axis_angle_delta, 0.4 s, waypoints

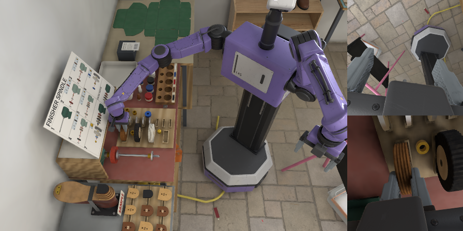R 645 -385 85, 0 0 -100, -64 76 0, 21. L 424 413 492, 0 0 -100, 0 -100 0, 94. Camera 1018 396 1347, -40 -42 -82, -69 73 -4

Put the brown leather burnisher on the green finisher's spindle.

right position: -1.3 2.4 11.8; rotation: 0.68 -0.74 0.00 2.4; gripper: 0.9
left position: 0.0 0.0 0.0; rotation: -0.16 -0.34 0.93 0.1
